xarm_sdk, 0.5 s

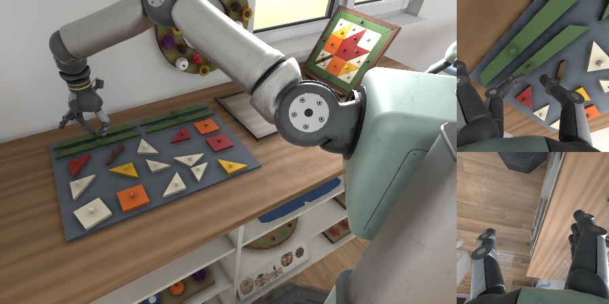R 424 -137 247, -1 -1 -100, 47 88 -1, 126, tips 0 -75 145, 23 74 147, 0 74 147, -23 74 147. L 219 831 71, 1 -1 -100, -3 -100 1, 22, tips 0 21 145, 23 -102 129, 0 -19 147, -23 -102 129. Base. Camera -397 280 646, 73 16 -67, 24 -97 3
right.set_servo_cartesian([424.0, -137.3, 246.9, -179.3, -0.3, 151.8])
right.set_gripper_position(850)
right.move_thumb(0.0, -75.3, 145.1)
right.move_index(23.0, 73.7, 146.7)
right.move_middle(0.0, 73.7, 146.7)
right.move_ring(-23.0, 73.7, 146.7)
left.set_servo_cartesian([219.3, 831.3, 71.1, 179.4, -0.6, -1.9])
left.set_gripper_position(148)
left.move_thumb(0.0, 20.8, 145.3)
left.move_index(23.0, -102.2, 129.3)
left.move_middle(0.0, -18.9, 146.7)
left.move_ring(-23.0, -102.2, 129.3)
base.move(0.0, 0.0, 0.0)

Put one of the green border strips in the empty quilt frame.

right.set_servo_cartesian([423.8, -138.2, 246.8, -179.4, -0.3, 151.8])
right.move_ring(-23.0, 73.6, 146.8)
left.set_servo_cartesian([220.8, 837.0, 62.8, 179.8, -0.8, -1.9])
left.set_gripper_position(146)
left.move_thumb(0.0, 20.7, 145.4)
left.move_index(23.0, -102.2, 129.2)
left.move_middle(0.0, -19.7, 146.2)
left.move_ring(-23.0, -102.2, 129.2)
